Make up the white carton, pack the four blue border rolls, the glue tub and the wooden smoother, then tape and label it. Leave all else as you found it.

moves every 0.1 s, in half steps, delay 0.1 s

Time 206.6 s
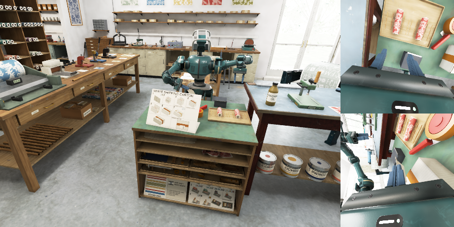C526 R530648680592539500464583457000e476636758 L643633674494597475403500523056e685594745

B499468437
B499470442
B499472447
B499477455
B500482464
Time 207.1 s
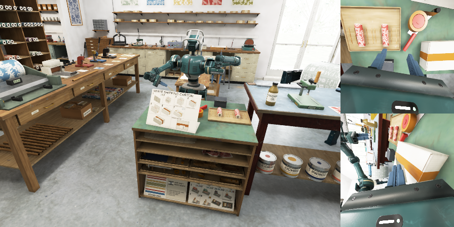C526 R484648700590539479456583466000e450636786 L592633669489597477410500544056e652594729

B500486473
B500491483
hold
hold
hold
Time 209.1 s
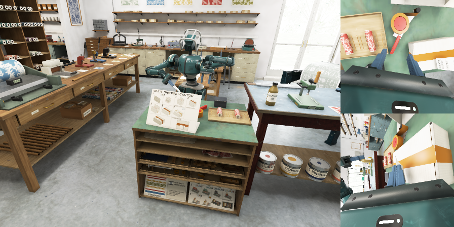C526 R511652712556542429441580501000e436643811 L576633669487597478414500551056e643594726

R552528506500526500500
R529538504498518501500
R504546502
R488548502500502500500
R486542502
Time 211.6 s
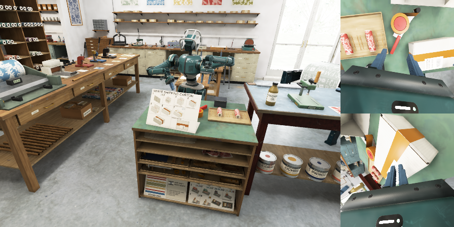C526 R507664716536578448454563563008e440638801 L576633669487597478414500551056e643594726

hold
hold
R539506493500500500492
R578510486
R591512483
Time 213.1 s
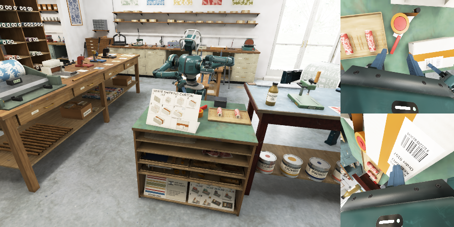C526 R537672711535579450455561565000e458641784 L577633669487597478414500551056e643594726

R439498512
R454520511
R481526503
R493502501
R486478502
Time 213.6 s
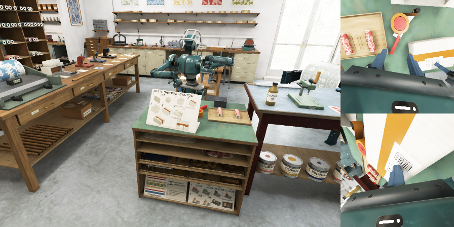C526 R527673713536579450455562564000e452642790 L576633669487597478414500551056e643594726

R460480505
R438498511
R455520509
R484528503
R500506500
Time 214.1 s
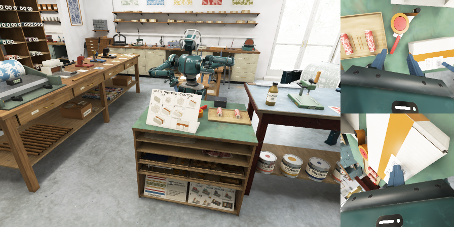C526 R517673715536579450455561565000e446643796 L576633669487597478414500551056e643594726

R500480500
R500466497e496476493
R500464500
R500478500
hold
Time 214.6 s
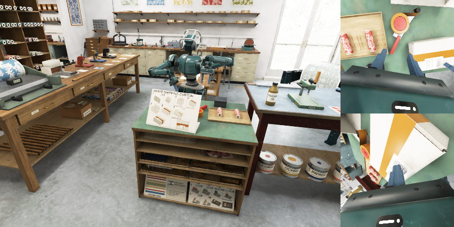C526 R517667714535579450455561565000e445638795 L577633669487597478414500551056e643594726

hold
hold
R474470519500500500540 L488540486503510497494
R446440538500500500540 L478580474505520496500
R433432544500500500540 L474594470507522496500
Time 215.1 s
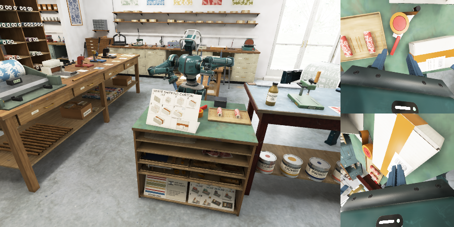C526 R511660718535579450455561565011e441635799 L574641666487597481418500557050e640596723

R434438549500500500540 L477592473506522498500
R432448556500500500540 L481594477503518497500e471518478
R429458561500498500540 L486598483503512497500
R425464564500498500532 L491598492502506499500
R425468566 L497594497
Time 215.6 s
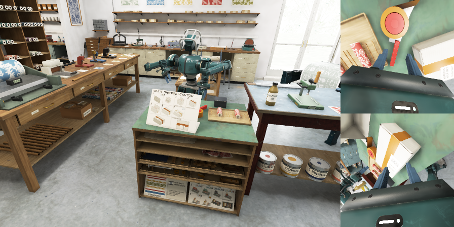C526 R492646734535579449454562564056e430630818 L569668661488598487427500568050e632603717

R427470568 L500556500
R425470569 L501518502498500501500
R424470568
R425468566
R425468566
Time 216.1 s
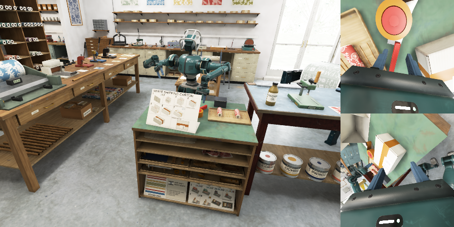C526 R471638752535579449454562564070e425626843 L569676661487598486427500568050e633606717

R424468568
R425470569 L500500500
R428470567
R427468565
R425468566
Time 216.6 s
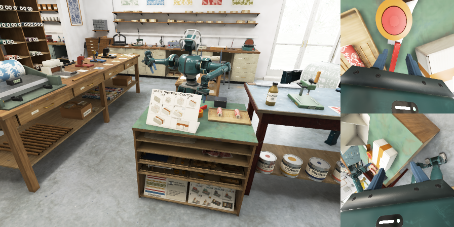C526 R450629770535579449454562564070e427621865 L569676661487598486427500568050e633606717

R425470566
R434474559
R459484535
R485494513
hold
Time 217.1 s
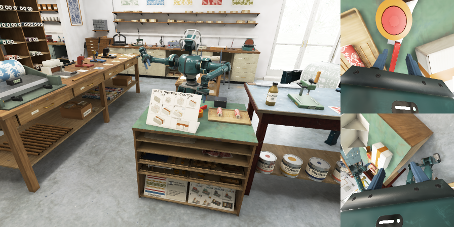C526 R436623783535579449454562564070e430619874 L569676661487598486427500568050e633606717

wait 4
R502500499
hold
hold
hold
L499536498495500504500
L496572495489500509500
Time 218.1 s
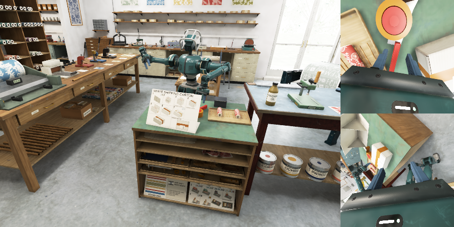C526 R436623783535579450454561564070e430619874 L569676661486598485427500568050e633607717

L496580495489500512500
L497570497489500512500
L499558498489500509500
L499546498492500506500
L499524498
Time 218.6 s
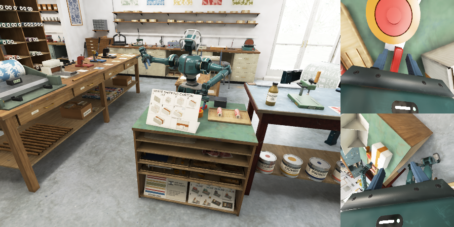C526 R436623783535579450454561564070e430619874 L568696660478595476427500568050e635614717

L499506498498500501500
hold
L500500500500500500460
L500500500500500500460
L500500500500500500460
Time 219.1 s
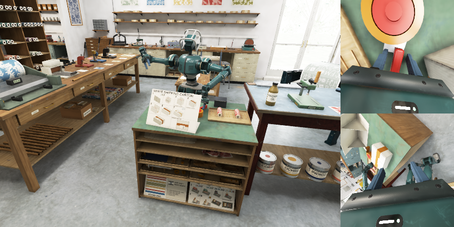C526 R436623783535579450454561564070e430619874 L568698660477594475427500568043e635615716

L500500500500500500462
hold
hold
hold
hold
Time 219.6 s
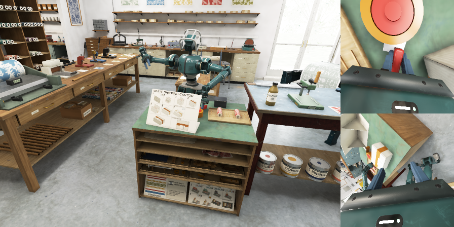C526 R436623783535579450454561564070e430619874 L568698660477594475427500568022e635615717

hold
hold
L503500500
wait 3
L500462500
L500422500
R500500500 L497398497
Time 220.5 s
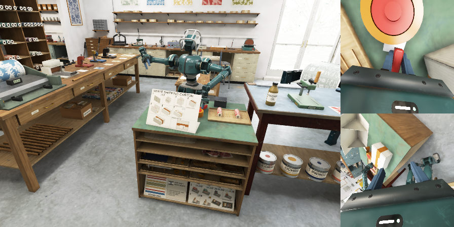C526 R436624782535579450454561564070e430619874 L569693660478595476427500568022e637613718

L497400500
L494406502497502503500
L489414509497506503500
L478426521498512501500
L465436533498518501500
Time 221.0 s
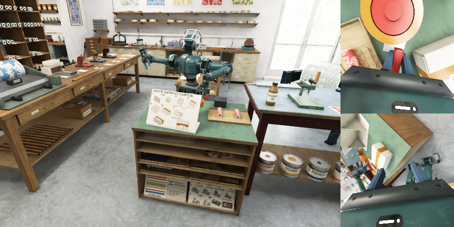C526 R436623782535579450454561564070e430619874 L567668662476594477429500570022e640607720

L452450546498524501500
L442456555498530501500
L440462562498532501500
L438466563498534501500e479478494
L437466565497534503500
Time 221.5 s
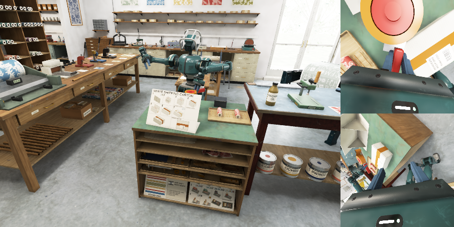C526 R436624782535579450454561564070e430619874 L553656676471594484450500587022e635602719

L435466566497534503500
L440466565500532503500
L440466565500534503500
L438468563498534501500
L438468563498532501500e454476492
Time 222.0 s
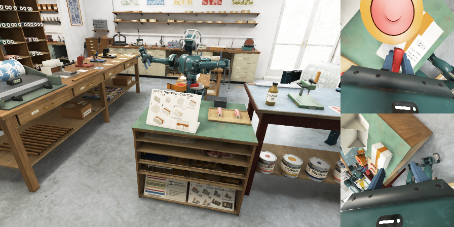C526 R436624782535579450454561564070e430619874 L535647694467594494481500598022e625597716

L440466565500532503500e454474495
L440464565500534503500e451478495
L441466563500534503500e448484494
L446472560500530503500e451484498
L464480538500518503500
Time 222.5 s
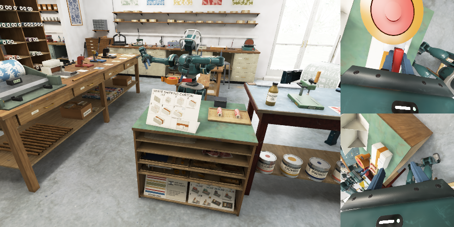C526 R436624782535579450454561564070e430619874 L519639712467594505514500599022e611591714

L488490513500506503500
hold
hold
hold
L500498500500500503500
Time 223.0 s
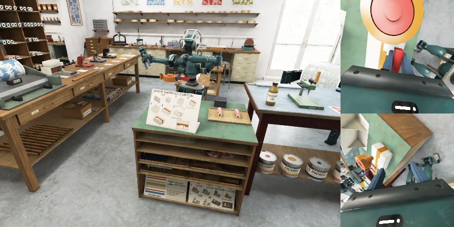C526 R436624782535579450454561564070e430619874 L516638715467594507519500598022e609590714

hold
B500499500
B500497501
L500496500500500503500 B501495502
B501493502
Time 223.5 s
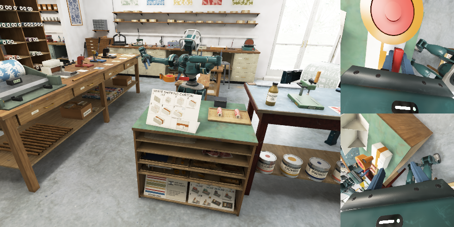C526 R435623783535579450454561564070e429619874 L515638716467594506519500598022e609591715

B501491503
B501489503
B501488504
B502486505
B502483505
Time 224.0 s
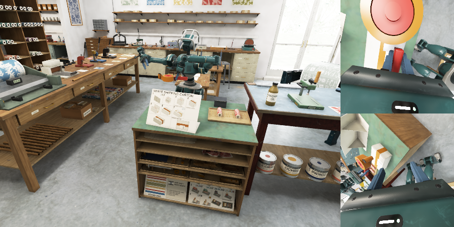C526 R430623783536579450453561563070e422619875 L511638718466594506517500599022e605591718

B502481505
B502480506
B502478507
B503477507
B503475508
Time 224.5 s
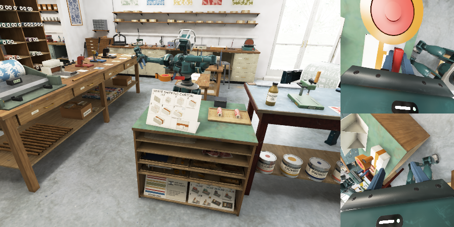C526 R421623785537579451452561562070e411619876 L503638721466594505515500599022e596591724

B503474508
B503472509
B503470509
B504469509
B504468509
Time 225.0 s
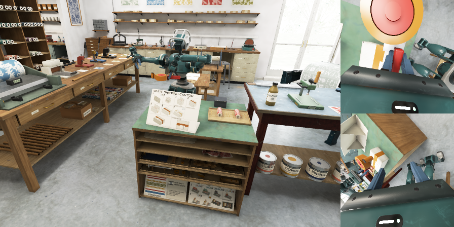C526 R407624787539579452450561561070e394619877 L492637726466594504512500599022e585591732

B504467510
B504466511
B504465511
B504464511
B504464511
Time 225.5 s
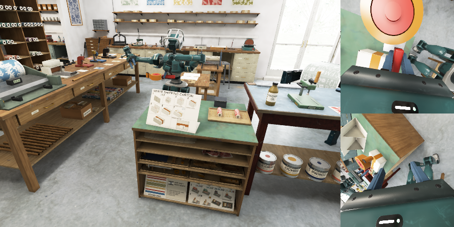C526 R391624788541579454447561559070e375619878 L478638731466594503507500600022e571591741

B504462512
B505461512
B505461512
B505461512
B504461512
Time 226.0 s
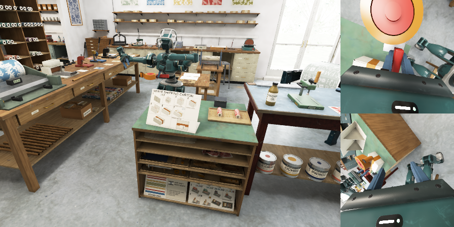C526 R373624789543579456444561556070e352619878 L463638736466594501503500600022e555591750

B504460512
B505460512
L497498500 B505460512
B505460512
B504461512
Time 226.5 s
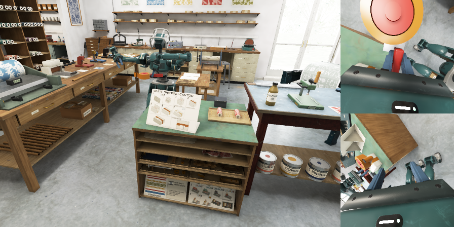C526 R355624789545579458442561553070e330619877 L446638740466594500498500600022e538591759

B504461512
B505461512
B505462512
B505462512
B504463511
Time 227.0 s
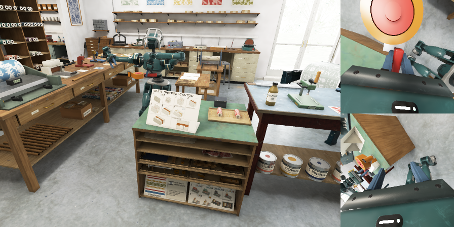C526 R337624789547579460439561551070e308619875 L431638744466594498493500600022e521591766

B504464511
B504464511
B504465511
B504467510
B504468510
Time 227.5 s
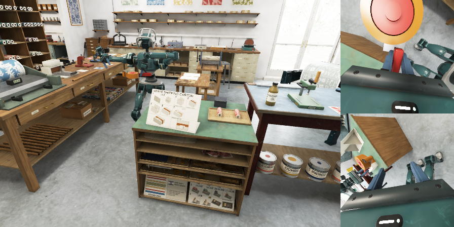C526 R321624787548579462437561548070e288619873 L416638746466594496489500599022e506591773

B503469510
B503470509
B503472508
B503473508
B503475508
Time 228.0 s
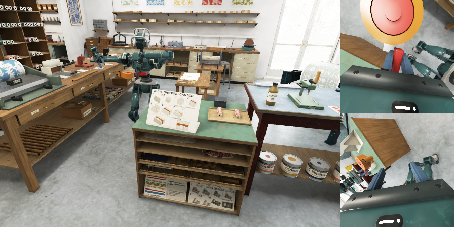C526 R307624786550579464436561546070e271619870 L404638748466594495486500599022e493591778

B503476507
B503478507
B502480506
B502481506
B502483505
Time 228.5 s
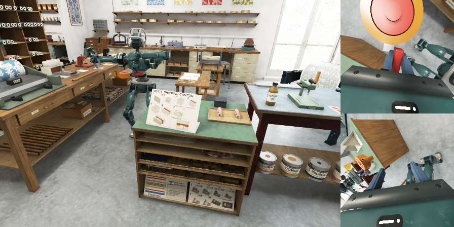C526 R297624784551579465435561544070e259619867 L395638749466594494483500599022e483591781

L500496500 B502485505
B501487504
B501489503
B501491503
B501493502
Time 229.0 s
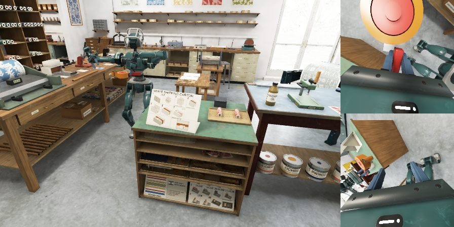C526 R292624783551579466434561543070e252619866 L390637749467594494482500598022e477591783

B501495502
B500497501
hold
B502499500
B507500500
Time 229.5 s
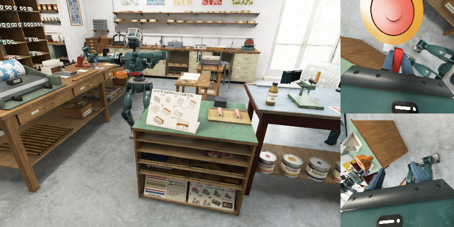C526 R290623783551579466434561543070e251619865 L389637749467594494482500598022e476591783

B511500500
B515500500
B520500500
B524500500
B528500500
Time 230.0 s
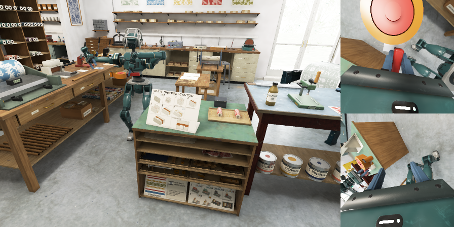C526 R289623774551579466434561543070e249619856 L387637740467594494482500598022e475591774

B532500500
B536500500
B540500500
B544500500
B547500500
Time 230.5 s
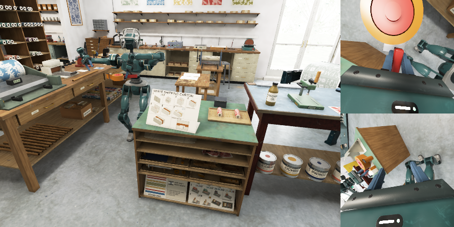C526 R286624753551579466434561543070e246619835 L384637719467594494482500598022e471591753

B550500500
B553500500
B556500500
B560501500
B562501500
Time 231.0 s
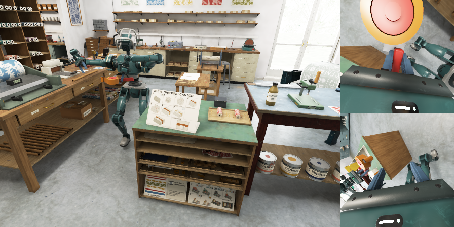C526 R281624723551579466434561543070e241619805 L379637689467594494482500598022e467591723

B564500499
B566500499
B569500500
B570500500
B571500500
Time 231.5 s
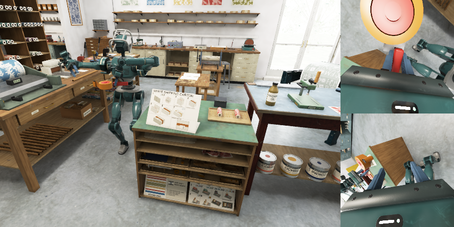C526 R275624686551579466434561543070e236619769 L373638653467594494482500598022e461591686

B573500500
B573501500
B573501500
B573500500
B573500500
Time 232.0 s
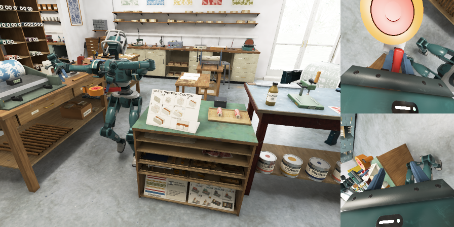C526 R269623646551579466434561543070e229619728 L367637612466594494482500598022e454591646

B573500500
B573500500
B572500500
B571500500
B570500500
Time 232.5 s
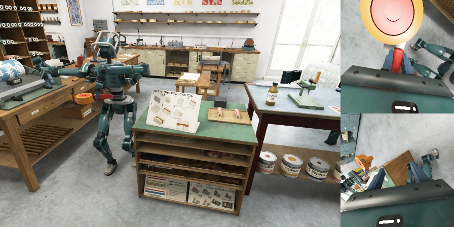C526 R262624606551579466434561543070e223619689 L360638572467594494482500598022e448591606

B569501500
B566501500
B564500499
B562500499
B559500500
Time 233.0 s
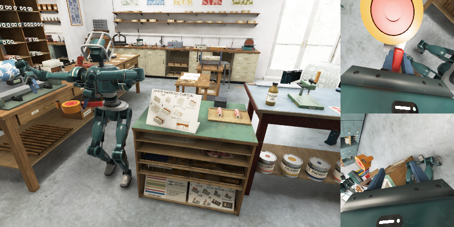C526 R256624570551579466434561543070e217619652 L354638536467594494482500598022e442591569

B556500500
B554500500
B551500500
B548500500
B544501500
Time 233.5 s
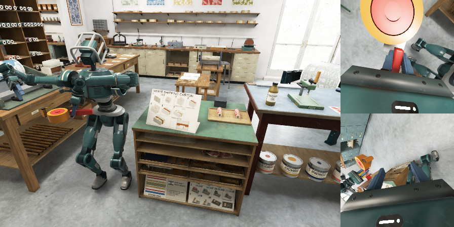C526 R252624540551579466434561543070e212619623 L350638507467594494482500598022e437591540

B540501500
B537500500
B533500500
B528500500
B524500500
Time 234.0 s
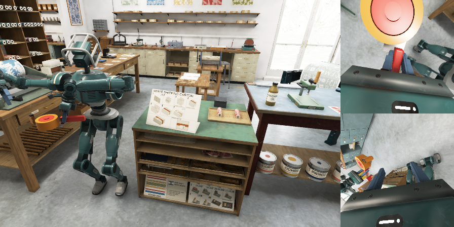C526 R249624521551579466434561543070e209619604 L347638487467594494482500598022e434591521

B520500500
B516500500
B512500500
B507500500
hold
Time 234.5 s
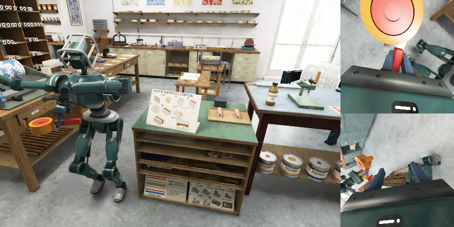C526 R247624513551579466434561543070e208619596 L346638479467594494482500598022e433591513

B502500503
B506500509
B510500516
B514500523
B517500529
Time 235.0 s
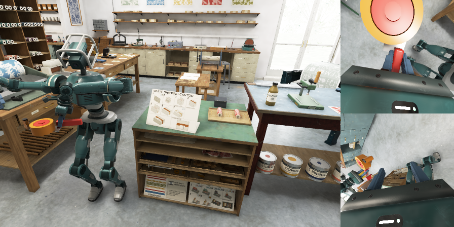C526 R251624505553579468432561540070e208619586 L350638476467594492477500597022e436591513

B521501535
B525501541
B528501546
B531502552
B534502557
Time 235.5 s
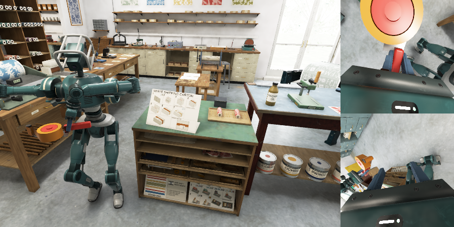C526 R266624477557579477426561528070e211619549 L369637464469594487462500592022e448591515

B536502561
B539502566
B541503570
B543503572
B544503575
